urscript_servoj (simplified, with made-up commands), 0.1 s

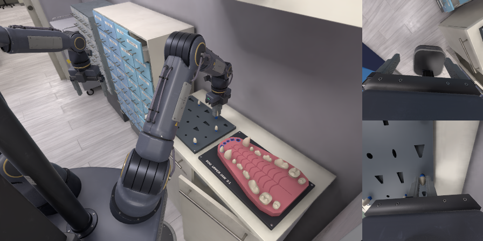R joints 1 40 -32 80 2 56 -69, 510 -411 823, 0 0 -100, 67 -74 0, 15. L joints -22 24 -5 93 -18 70 25, 457 133 955, 0 0 -100, 0 -100 0, 110. Torso joints 427. Base. Camera -257 -352 1454, 74 11 -66, 11 -99 -4
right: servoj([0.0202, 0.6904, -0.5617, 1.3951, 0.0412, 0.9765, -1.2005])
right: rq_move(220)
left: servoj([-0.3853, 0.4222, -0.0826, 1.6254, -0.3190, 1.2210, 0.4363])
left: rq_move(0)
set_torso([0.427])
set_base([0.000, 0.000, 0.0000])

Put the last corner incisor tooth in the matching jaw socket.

right: servoj([-0.0164, 0.6366, -0.6061, 1.4014, 0.0432, 1.0295, -1.2182])
right: rq_move(254)
set_base([0.000, 0.000, 0.0002])
